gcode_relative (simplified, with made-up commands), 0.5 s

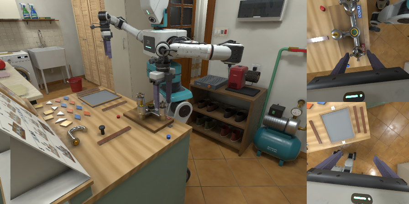R 384 -216 260, 0 0 -100, 0 -100 0, 128. L 245 424 113, 0 0 -100, -93 -37 0, 70. Base. Camera 584 1122 481, -35 -84 -42, -92 39 -2

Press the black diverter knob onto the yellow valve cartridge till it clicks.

T2 G91 G1 X32.2 Y-2.0 Z45.6 A0.0 B-0.1 C4.8 S44.1
